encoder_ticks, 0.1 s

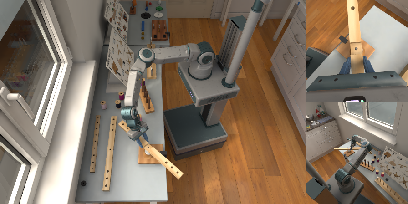R joints 7 80 71 76 129 -61 -63, 563 374 860, -22 39 -90, 88 48 0, 36. Torso joints 539. Base. Camera 701 989 2065, -18 -58 -79, -96 29 0
2122,2960,2861,2910,3515,1356,1336,36,539,0,0,2048

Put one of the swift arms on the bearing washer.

2120,2975,2852,2908,3506,1368,1332,26,539,0,0,2048
